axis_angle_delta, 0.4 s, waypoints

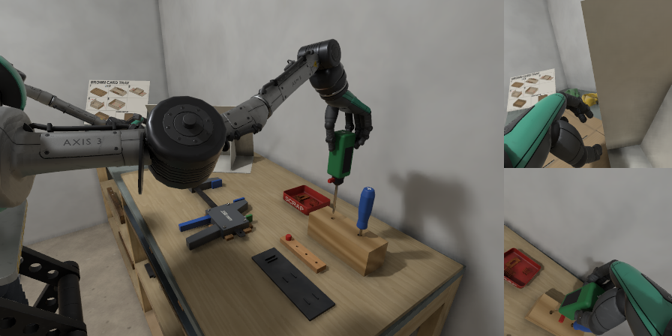R 717 -190 286, 0 -4 -100, 100 1 0, 36, tips 16 20 124, 21 71 126, 4 71 125, -13 70 121, -27 66 109. L 484 652 126, 65 18 -74, -34 -80 -50, 46, tips 15 -17 124, 24 -77 125, 6 -77 125, -10 -40 67, -22 -39 60. Base. Camera 190 -629 508, 49 77 -40, 84 -53 0

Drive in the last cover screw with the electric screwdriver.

right position: 0.0 0.0 0.2; rotation: -0.55 -0.73 0.42 0.1; gripper: 2.0; thumb: 0.1 3.7 -1.3; index: -0.1 -2.1 -0.6; middle: 0.0 -1.2 -0.4; ring: 0.1 -0.5 -0.1; little: 0.0 0.0 0.0
left position: 3.2 -2.4 -0.2; rotation: -0.37 0.68 0.63 0.5; gripper: 4.5; thumb: 0.0 0.0 0.0; index: 0.0 0.0 0.0; middle: 0.0 0.1 0.1; ring: 0.0 0.0 0.0; little: 0.0 0.0 0.0
base: 0.0 0.0 0.0
